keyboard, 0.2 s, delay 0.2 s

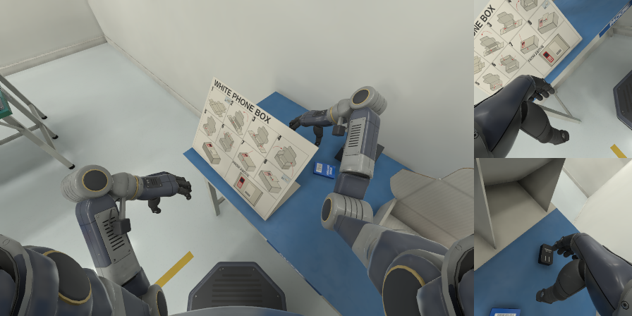R 245 544 466, 0 100 -1, -82 0 58, 84, tips 15 -3 124, 21 96 126, 4 96 125, -12 97 122, -27 94 108. L -192 551 222, 0 100 0, -86 0 -50, 78, tips 15 0 124, 21 -93 126, 4 -93 125, -13 -94 122, -27 -95 107. Base. Head 0 55. Camera 1445, 0 82 57, 100 0 0

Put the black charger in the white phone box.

R> a17 f5 w16 q5 x1
